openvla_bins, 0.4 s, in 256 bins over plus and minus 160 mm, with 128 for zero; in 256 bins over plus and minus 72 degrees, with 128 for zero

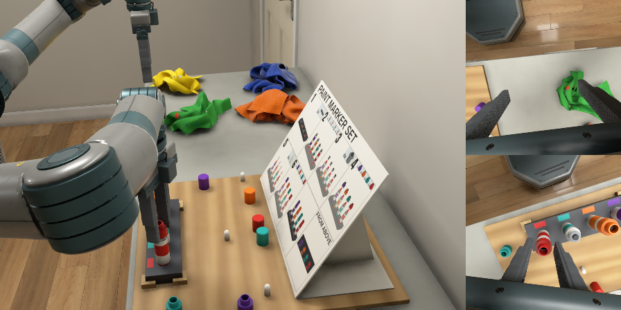R -144 143 1006, 4 86 51, 33 -49 81, 39. L -235 -237 1421, 4 86 50, -16 -49 86, 128. Camera 746, -4 -86 -50

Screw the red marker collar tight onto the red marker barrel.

128 128 128 125 56 86 79 128 128 128 128 128 128 255
